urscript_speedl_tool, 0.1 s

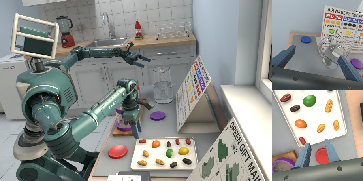R -58 520 776, 8 100 0, -25 2 -97, 35. L 12 420 1423, 86 36 -37, -39 0 -92, 110. Base. Camera 637, -5 39 92, 99 12 0

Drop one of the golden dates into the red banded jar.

speedl(in_tool([0.046, 0.171, 0.102, -0.04, -0.18, 0.19]), a=5) # right
rq_move(174) # right
speedl(in_tool([0.000, 0.000, 0.000, 0.00, 0.00, 0.00]), a=5) # left
rq_move(1) # left
set_base([0.000, 0.000, 0.00])
